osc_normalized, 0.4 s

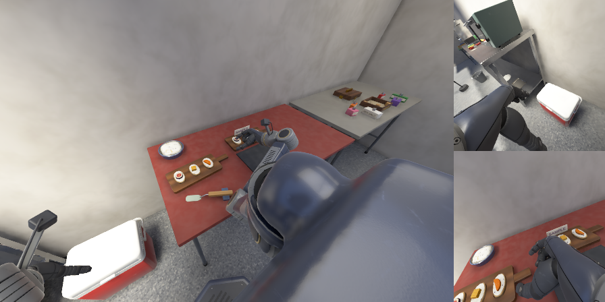R 400 -543 152, 63 51 -59, 63 -78 0, 43, tips 15 7 124, 15 86 126, 6 43 74, -10 40 66, -22 39 60. L 433 130 173, 18 -21 -96, -73 -68 1, 96, tips 15 12 123, 21 -106 124, 4 -106 125, -13 -107 122, -28 -104 102. Base. Head -51 43. Camera 85 -65 623, 46 -57 -68, -78 -63 0

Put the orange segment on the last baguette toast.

done
